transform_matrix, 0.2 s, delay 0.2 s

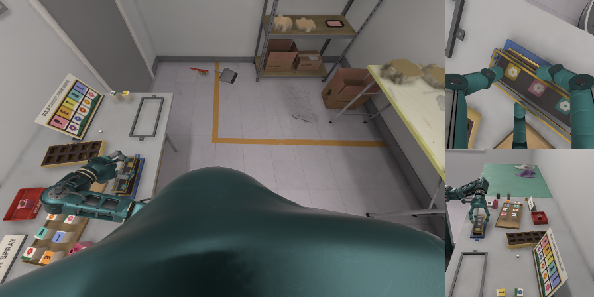R 367 379 67, 37 -14 -92, -90 18 -40, 59, tips 0 -35 153, 30 17 153, -39 22 153. Base. Camera 92 -9 678, 45 -6 -89, -14 -99 0
matrix: -0.219 -0.901 0.374 0.367 -0.974 0.177 -0.143 0.379 0.062 -0.396 -0.916 0.067; gripper: 0.059; thumb: 0.000 -0.035 0.153; index: 0.030 0.017 0.153; middle: -0.039 0.022 0.153
base: 0.000 0.000 0.000

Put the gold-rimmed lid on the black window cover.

matrix: -0.214 -0.901 0.377 0.363 -0.976 0.182 -0.120 0.375 0.040 -0.393 -0.919 0.064; gripper: 0.044; index: 0.025 0.015 0.152; middle: -0.035 0.020 0.152
